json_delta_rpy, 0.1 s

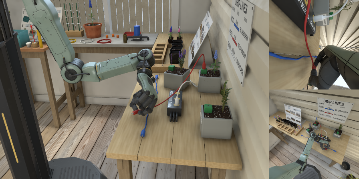R 456 -245 841, -63 -36 -69, 47 -88 2, 3, tips 22 40 128, 25 70 130, 8 54 76, -14 51 68. Base. Camera 384 -1158 1385, 7 90 -43, 99 -10 -5

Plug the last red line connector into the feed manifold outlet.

{"arm": {"position": {"x": 0.6, "y": 0.5, "z": 7.3}, "rotation": {"roll": -0.2, "pitch": -3.7, "yaw": 0.5}, "grip": 0.00}}
